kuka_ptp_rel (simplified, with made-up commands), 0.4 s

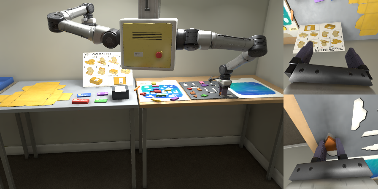R joints 61 84 -101 108 72 -54 105, 333 -500 37, 0 0 -100, 97 26 0, 29. L joints 6 102 12 108 108 -103 21, 366 515 446, 0 0 -100, 0 100 0, 94. Torso joints 390. Base. Camera -1267 -189 613, 92 17 -36, 18 -98 -1

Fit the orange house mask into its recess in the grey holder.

R: PTP_REL {A1 -1.01, A2 -1.01, A3 -0.38, A4 -1.27, A5 -0.49, A6 1.35, A7 0.49}
R: GRIP(23.4)
